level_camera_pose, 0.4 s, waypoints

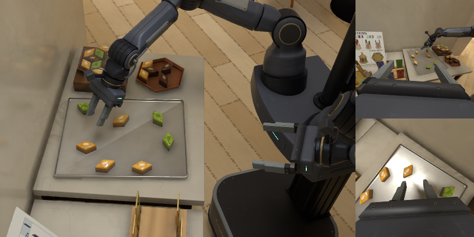R -192 1011 928, -38 86 -33, -66 0 75, 45. L 251 800 666, -90 29 32, 33 -2 95, 110. Base. Camera 1104, 4 73 68, 100 -6 0
R452753482462586467434500575045 L563700417410529532533498595110 B500500500

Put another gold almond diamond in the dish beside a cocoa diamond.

R445757468458587474446499584045 L563700416410529532533498594110
